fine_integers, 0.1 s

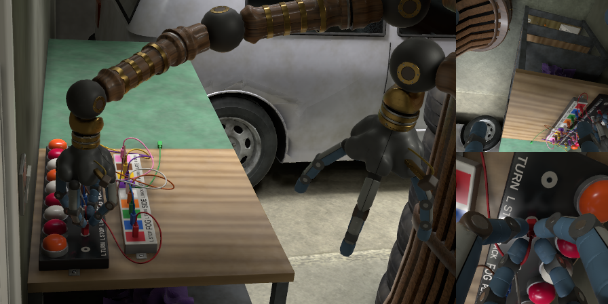R 848 -45 72, 0 0 -100, 90 -43 0, 17, tips 0 -19 178, 17 0 177, 0 17 177, -17 0 177. L 395 368 322, 5 -20 -98, 53 83 -15, 195, tips 0 110 179, 110 0 179, 0 -110 179, -110 0 179. Base. Camera 892 1336 885, -23 -88 -42, -97 21 10
84827,-4536,7190,26528,16824,-50,1658,0,-1901,17793,1700,-22,17708,22,1717,17711,-1719,-22,17711,39533,36761,32160,8297,29121,-2795,19540,0,10976,17882,10985,0,17878,0,-10984,17878,-10983,2,17879,0,0,0

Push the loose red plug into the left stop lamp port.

84824,-4563,7457,26533,16828,-40,4827,0,-3386,17815,3410,-24,17843,23,3416,17843,-3719,-22,17911,39514,36767,32187,8298,29115,-2779,19540,0,10978,17881,10986,0,17878,0,-10986,17877,-10985,2,17878,1,-2,2
